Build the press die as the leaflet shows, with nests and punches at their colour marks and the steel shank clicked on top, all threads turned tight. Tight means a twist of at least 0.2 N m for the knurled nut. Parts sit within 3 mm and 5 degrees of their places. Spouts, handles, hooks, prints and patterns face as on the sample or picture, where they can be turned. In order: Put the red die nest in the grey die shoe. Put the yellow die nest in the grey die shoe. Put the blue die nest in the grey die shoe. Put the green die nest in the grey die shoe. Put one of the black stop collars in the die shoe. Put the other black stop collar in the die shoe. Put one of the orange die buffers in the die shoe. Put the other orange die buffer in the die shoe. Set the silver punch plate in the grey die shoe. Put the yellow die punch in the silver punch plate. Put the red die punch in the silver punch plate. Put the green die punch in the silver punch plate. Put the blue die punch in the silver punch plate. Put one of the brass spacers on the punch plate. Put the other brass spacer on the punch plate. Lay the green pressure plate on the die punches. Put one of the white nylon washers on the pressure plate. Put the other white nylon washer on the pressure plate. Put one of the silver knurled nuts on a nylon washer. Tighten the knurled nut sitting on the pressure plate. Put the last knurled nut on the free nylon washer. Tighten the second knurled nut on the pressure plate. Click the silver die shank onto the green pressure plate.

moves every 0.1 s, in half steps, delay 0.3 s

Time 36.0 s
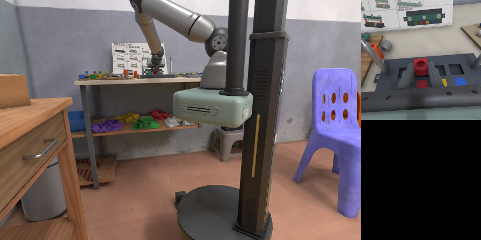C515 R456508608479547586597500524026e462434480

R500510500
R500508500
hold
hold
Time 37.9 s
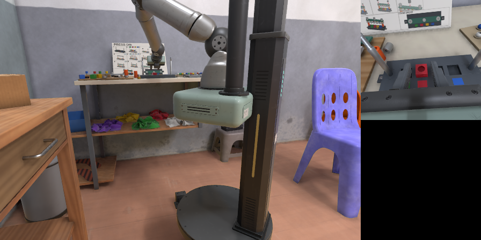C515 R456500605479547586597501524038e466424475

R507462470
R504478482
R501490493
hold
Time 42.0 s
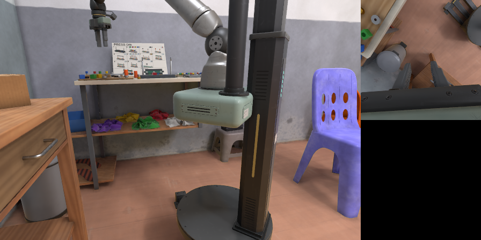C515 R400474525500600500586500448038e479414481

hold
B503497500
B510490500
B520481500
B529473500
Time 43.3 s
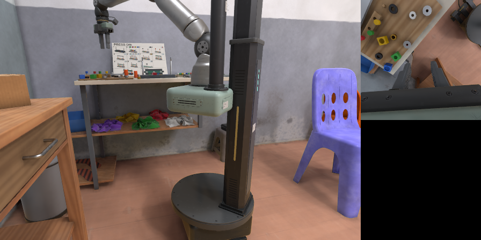C515 R390474564500600500586500448038e469414523

B513487500
hold
hold
hold
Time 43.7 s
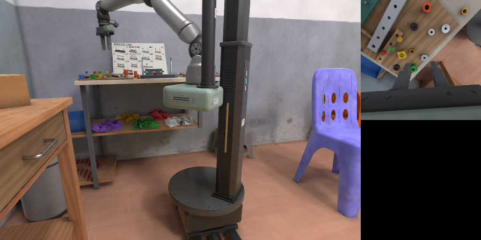C515 R386474581500600500586500448038e465414538

hold
hold
R494506500500500500496
R484514502500498500500
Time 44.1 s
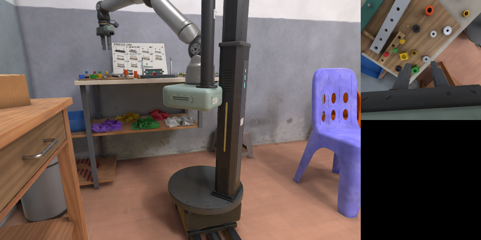C515 R386474581500600500586500448038e466414537

R472526503500496500500
R462540505500496500500
R452556506500496500500
R446570506500494500500
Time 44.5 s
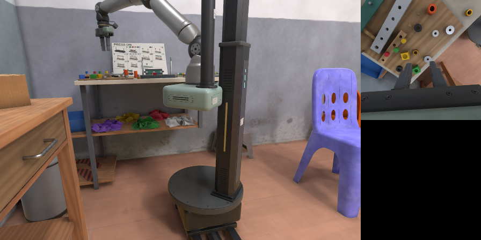C515 R383477582500600500586500450034e462417539

R449580506500492500500
R458582506500492500500
R473572505501494501500
R484560502501496501500
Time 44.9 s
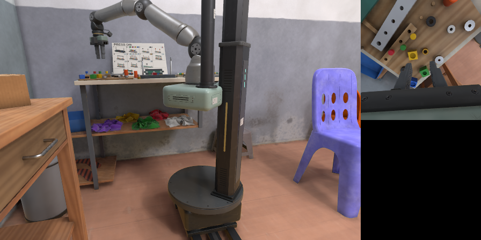C515 R372492583500600500589500454034e452432542

R493540499
R497526500500498500500
hold
hold
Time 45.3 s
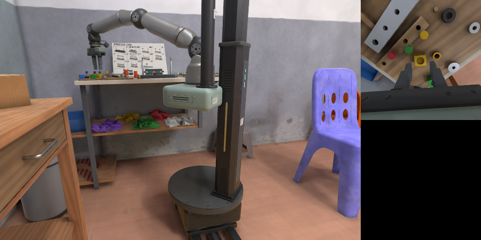C515 R367505583500600500590500457034e448439544

R500500500
hold
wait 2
R501500499
hold
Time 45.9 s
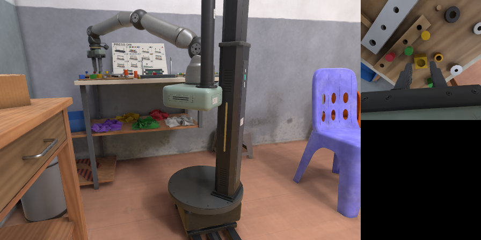C515 R367507583500600500590500457034e448439544

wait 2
R500506500
R500514500
R500522500
R500528500499500501500
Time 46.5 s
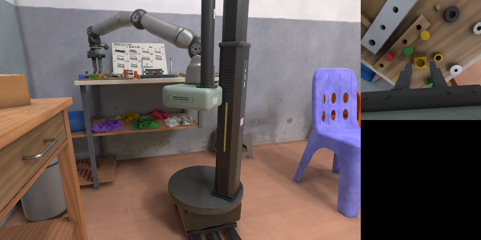C515 R368507583500600500590500457034e448439544

R500524500
R500516500
R499508499
hold
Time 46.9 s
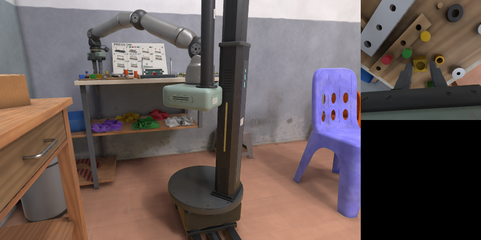C515 R368512583499600500590500457034e448440544

hold
R500498500500500500466
hold
hold
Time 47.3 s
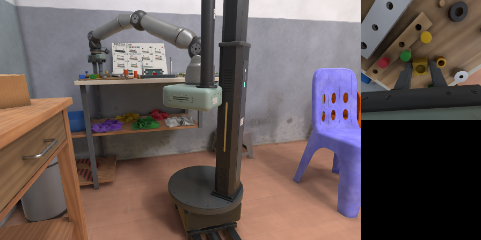C515 R367513583499600499590500457034e448440544

hold
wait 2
R500492500
R503478497500502500500
R510460487500506500500
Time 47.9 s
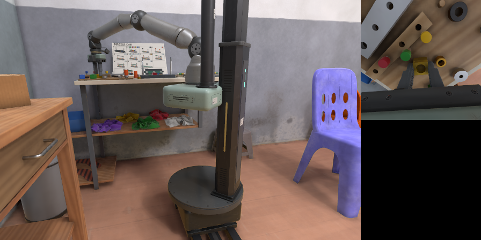C515 R367513583499600499590500457026e448440544

R520446480500510500500
R542436483500516500500
R564432489499518499500
R581438500499520499500
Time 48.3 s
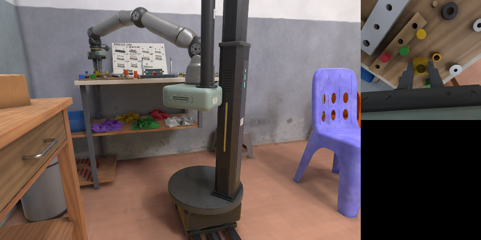C515 R370505581499600500588501453026e451434542

R591452510500520500500
R596464519500520500500
R598472523499520499500
R598478529500520497500
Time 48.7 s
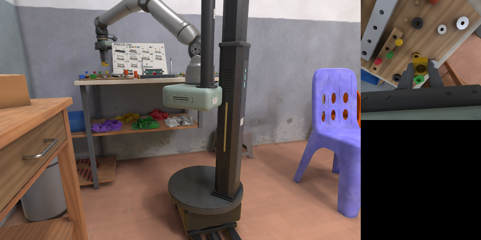C515 R387492580499600500580501440026e465415538

R598478529501520499500
R598480529500520500500
R598480529499520499500
R598480529499520499500
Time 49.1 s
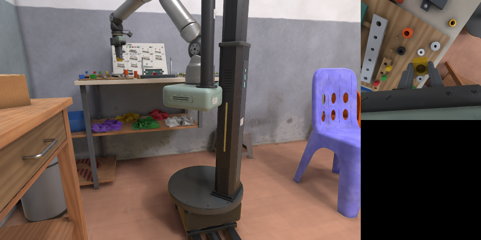C515 R409487586499600500570501429026e480403535

R598480529500520500500
R598480529500520500500
R597482530499520499500
R597492533499520499500
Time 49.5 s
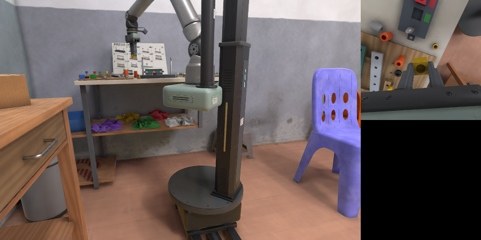C515 R431482592499600500558500418026e493396532

R594508536500518500500
R585530539501518499500
R573552540501520499500
R549574539500520500500e482514530
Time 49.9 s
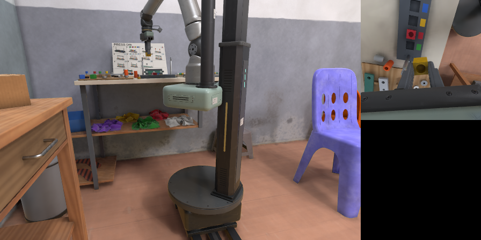C515 R452481600499600499545500411026e502392530

R529584536500520500500
R510580527501516499500
R504566521500514500500
R499544513500508500500
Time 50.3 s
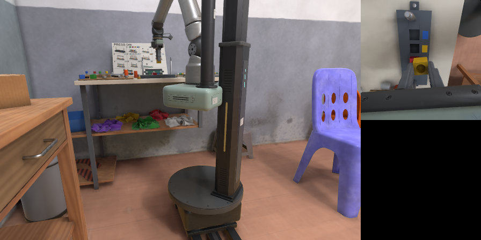C515 R464496608499600499530500405026e499395537

R497528506500504500500
hold
R500502500
hold
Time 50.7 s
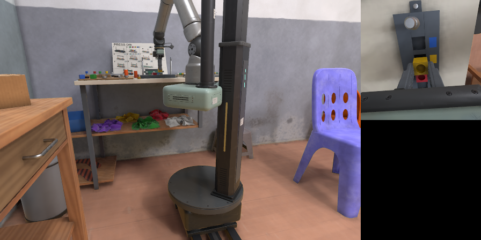C515 R464507611499600499524500403026e495399543

R500500500
hold
R500506500
R501512501
R501514501503498500500
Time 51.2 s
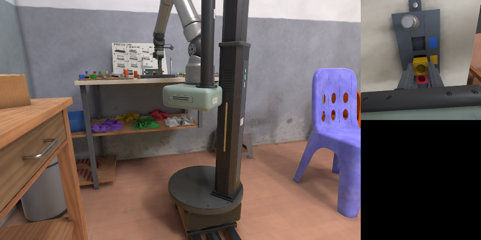C515 R464508611499600499523500403026e495399543

R500512500
R499512499500500500500
R500512500
R500510500
